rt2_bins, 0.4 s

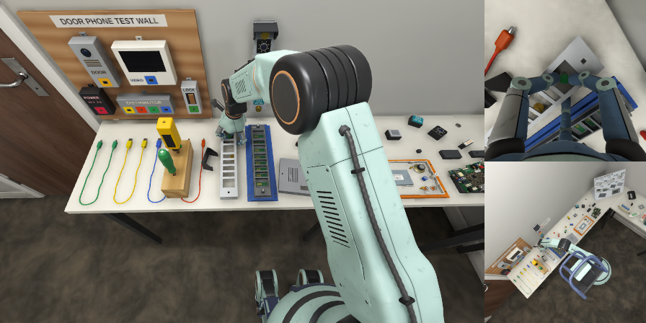R 558 247 24, 13 12 -98, 29 -95 -7, 31, tips 0 -19 145, 13 7 143, -32 20 146. Base. Camera 41 208 682, 52 -1 -85, -1 -100 0

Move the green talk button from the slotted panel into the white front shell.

0 128 128 132 130 127 128 198 128 128 128 128 128 128 128 128 128 128 128 128
